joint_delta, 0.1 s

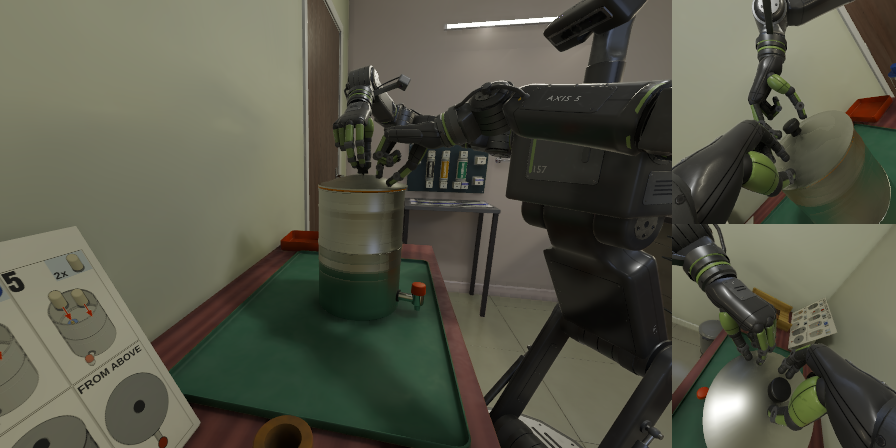R joints 103 48 -85 93 108 -65 -1, 514 -136 344, -9 11 -99, 65 76 3, 47, tips 15 16 125, 24 78 125, 6 78 126, -10 41 66, -21 40 59. L joints 84 33 -78 115 46 -45 47, 491 -63 315, 32 -39 -86, -56 66 -50, 4, tips 15 -33 124, 16 -60 125, 6 -44 75, -10 -40 66, -22 -39 60. Torso joints 471. Base. Camera 766 503 359, -28 -93 -23, -96 28 1

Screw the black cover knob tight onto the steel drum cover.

R488476523469524458354499t500500500i500500500m500500500r500500500l499500499 L498500499499497500500504t499504501i500500500m500500500r500500500l500500500 B500500500
